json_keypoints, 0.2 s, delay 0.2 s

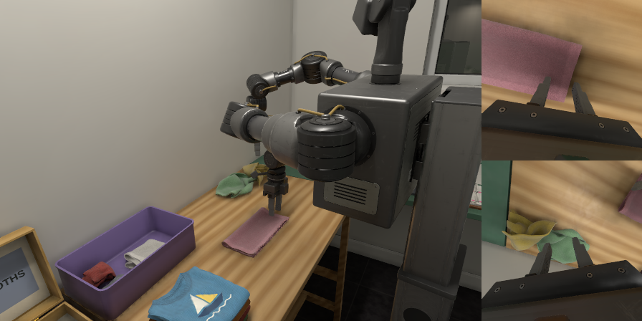R 613 -260 185, 0 0 -100, -65 76 0, 41. L 414 -94 37, -1 8 -100, 9 -99 -8, 42. Base. Camera -161 784 662, 59 -71 -37, -78 -63 -4
{"right": {"points": [613.2, -259.9, 304.5, 632.8, -283.1, 184.5, 593.5, -236.5, 184.5]}, "left": {"points": [415.1, -103.9, 156.9, 416.6, -125.0, 34.8, 411.2, -63.1, 39.9]}, "base": [0.0, 0.0, 0.000]}

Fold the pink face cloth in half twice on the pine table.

{"right": {"points": [614.8, -260.2, 305.3, 634.4, -283.4, 185.2, 595.1, -236.8, 185.3]}, "left": {"points": [414.8, -104.2, 137.8, 416.5, -125.4, 15.7, 411.3, -63.5, 20.8]}}
